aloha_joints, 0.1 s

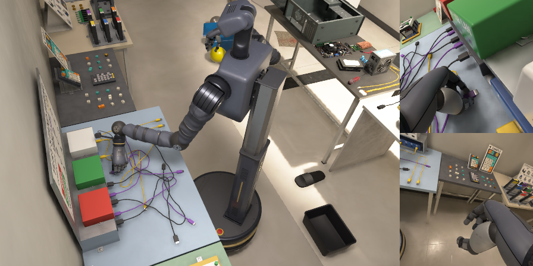R joints -16 50 40 121 84 -90 -12, 366 -399 294, -9 18 -98, 90 43 0, 16, tips 15 25 125, 15 69 126, 7 43 74, -10 40 66, -22 39 60. L joints 17 2 15 74 -40 -100 125, 453 440 14, 18 19 -96, 75 -66 1, 0, tips 16 -39 124, 15 -63 125, 6 -43 72, -10 -41 63, -21 -40 56. Torso joints 821. Base. Camera -359 1142 1423, 30 -60 -74, -87 -49 5
[0.304, 0.044, 0.259, 1.285, -0.705, -1.743, 2.190, 0.00, 0.016, -0.039, 0.124, 0.015, -0.063, 0.125, 0.006, -0.043, 0.072, -0.010, -0.041, 0.063, -0.021, -0.040, 0.056, -0.280, 0.876, 0.694, 2.112, 1.468, -1.578, -0.211, 0.17, 0.015, 0.025, 0.125, 0.015, 0.069, 0.126, 0.007, 0.043, 0.074, -0.010, 0.040, 0.066, -0.022, 0.039, 0.060, 0.821, 0.000, 0.000, 0.000]

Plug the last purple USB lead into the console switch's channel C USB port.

[0.300, 0.041, 0.257, 1.312, -0.710, -1.765, 2.176, 0.00, 0.020, -0.072, 0.107, 0.021, -0.033, 0.111, 0.006, -0.043, 0.069, -0.010, -0.041, 0.060, -0.021, -0.040, 0.054, -0.281, 0.875, 0.696, 2.111, 1.469, -1.579, -0.213, 0.16, 0.015, 0.025, 0.124, 0.015, 0.069, 0.126, 0.007, 0.043, 0.074, -0.010, 0.040, 0.066, -0.021, 0.039, 0.059, 0.821, 0.000, 0.000, 0.000]
